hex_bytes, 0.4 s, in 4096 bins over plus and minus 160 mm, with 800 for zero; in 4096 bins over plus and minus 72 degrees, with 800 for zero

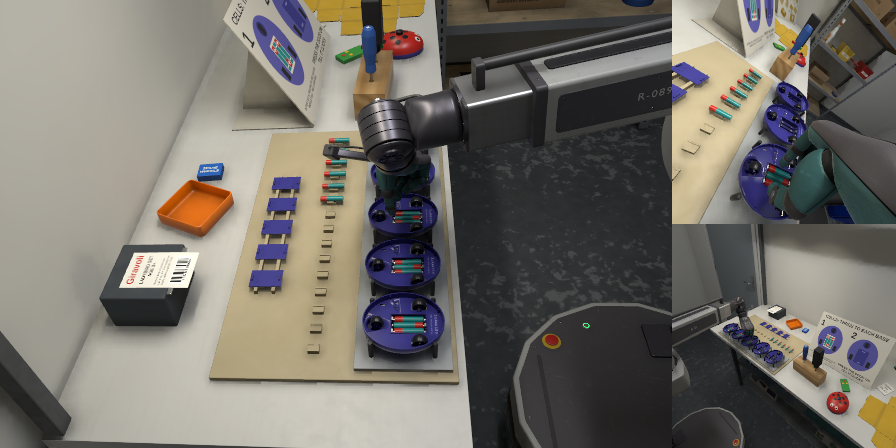R 32 693 767, -3 100 -9, 30 10 95, 9, tips 15 27 122, 15 67 123, 7 36 86, -9 31 78, -18 32 70. Base. Camera 778, -7 69 72, 100 10 0

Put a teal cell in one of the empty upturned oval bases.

C239838497A07F672BECB7FB7EE8067FA82680580080681F80080A80E8067FE813800800800
